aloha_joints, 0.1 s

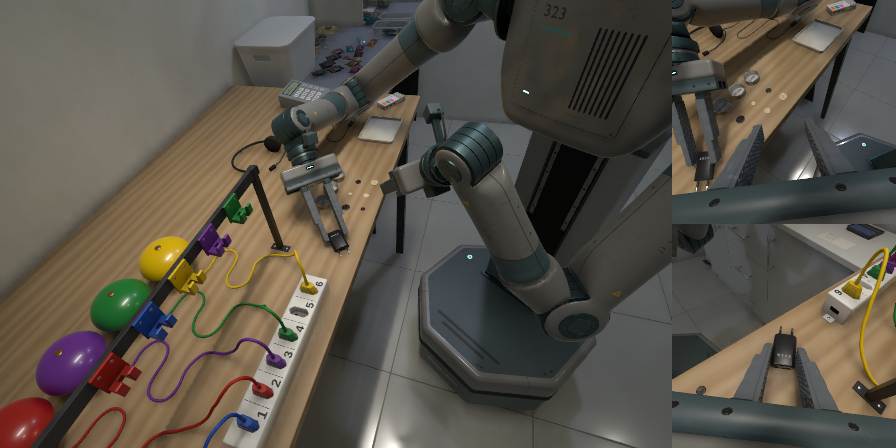R joints 8 47 -11 119 -93 73 -46, 491 -222 19, 19 74 -64, 97 -24 0, 34. L joints 28 -4 -44 128 56 -107 161, 336 -177 99, -17 -68 -71, -97 24 0, 59. Torso joints 687. Camera 742 229 596, -34 -59 -73, -79 60 -12
[0.483, -0.074, -0.776, 2.239, 0.974, -1.867, 2.818, 0.46, 0.148, 0.825, -0.190, 2.073, -1.622, 1.278, -0.797, 0.27, 0.687]

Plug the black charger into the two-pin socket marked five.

[0.483, -0.074, -0.776, 2.239, 0.974, -1.868, 2.818, 0.46, 0.174, 0.855, -0.179, 2.110, -1.610, 1.298, -0.757, 0.00, 0.687]
